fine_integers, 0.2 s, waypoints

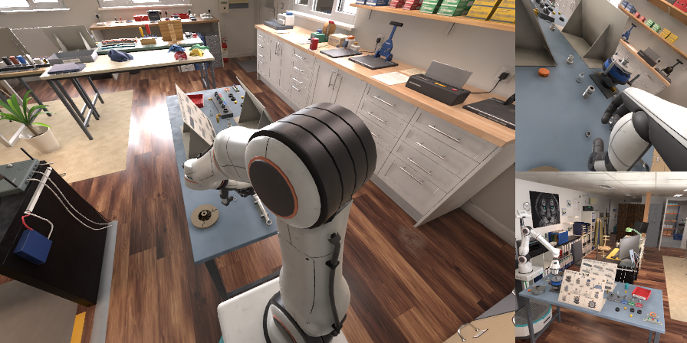R 520 14 39, 1 -2 -100, 45 -89 2, 21, tips 24 37 154, 24 96 157, 9 62 105, -14 57 93, -30 56 85. Base. Head -22 45. Camera 16 126 689, 66 -27 -71, -37 -93 0
52040,1351,3872,30392,7204,171,2086,2386,3669,15445,2387,9599,15671,897,6171,10532,-1385,5732,9349,-2999,5554,8459,0,0,0,-3844,7823

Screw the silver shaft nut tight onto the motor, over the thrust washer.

51739,1793,2621,30497,7251,101,2114,2376,3677,15444,2385,9589,15665,894,6164,10450,-1391,5732,9347,-3044,5549,8478,-9,-5,-3,-3843,7823
